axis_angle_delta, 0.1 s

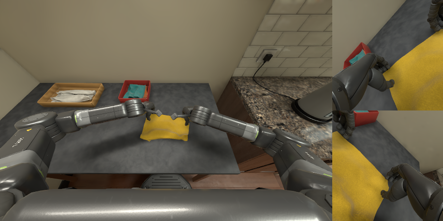R 423 -116 28, -1 0 -100, 100 5 -1, 37, tips 15 21 125, 21 73 125, 4 72 125, -12 73 121, -28 75 110. L 456 94 29, 0 0 -100, -97 24 0, 37, tips 15 -21 124, 21 -72 126, 4 -73 125, -12 -73 121, -28 -75 109. Base. Head 0 53. Camera 68 0 593, 60 0 -80, 0 -100 0

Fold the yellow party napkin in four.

right position: 0.1 0.4 -0.9; rotation: -0.01 1.00 -0.01 0.1; thumb: 0.0 0.0 0.0; index: 0.0 0.0 0.0; middle: 0.0 0.0 -0.1; ring: 0.0 0.0 0.0; little: 0.0 0.0 0.0
left position: -0.1 0.0 -1.0; gripper: 3.7; thumb: 0.0 0.0 0.0; index: 0.0 0.0 0.0; middle: 0.0 -0.1 -0.1; ring: -0.1 0.1 0.0; little: 0.0 0.0 0.0
base: 0.0 0.0 0.0
